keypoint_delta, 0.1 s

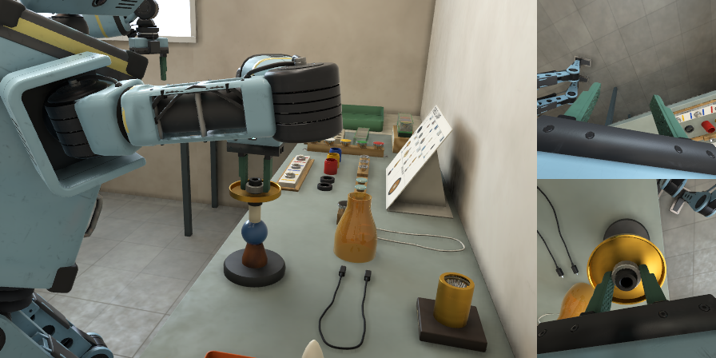R -21 321 876, 0 100 0, -96 0 27, 38. L -371 168 1434, 1 100 0, 76 -1 65, 74. Base. Camera 529, 1 33 94, 100 -2 0

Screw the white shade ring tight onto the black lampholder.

R500500500458500502542500499 L500500500 B500500500
